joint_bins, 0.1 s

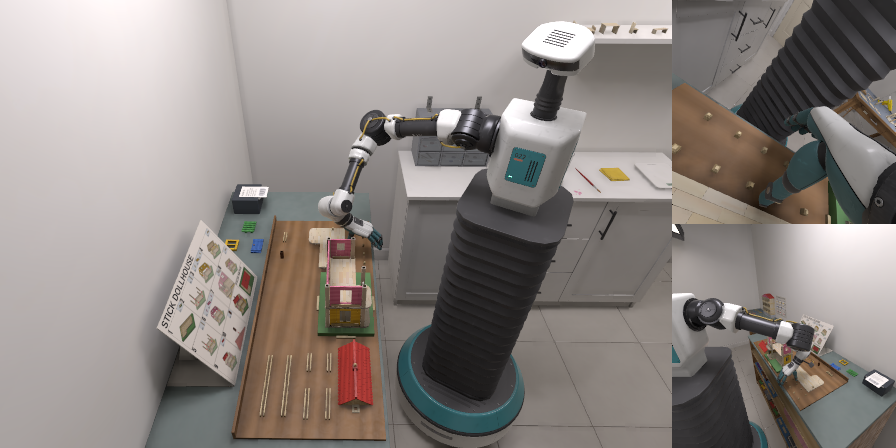R joints -37 74 95 110 -78 -130, 134 -458 39, -4 8 -100, -50 86 9, 96, tips 15 -12 123, 21 106 124, 4 106 125, -12 107 121, -28 102 103. Torso joints 457. Base. Camera 1220 64 1119, -67 -39 -63, -51 86 0

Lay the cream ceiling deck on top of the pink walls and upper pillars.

132 124 126 124 124 128 255 128 128 128 128 128 128 128 128 128 128 128 128 128 128 128 128 128 128 128
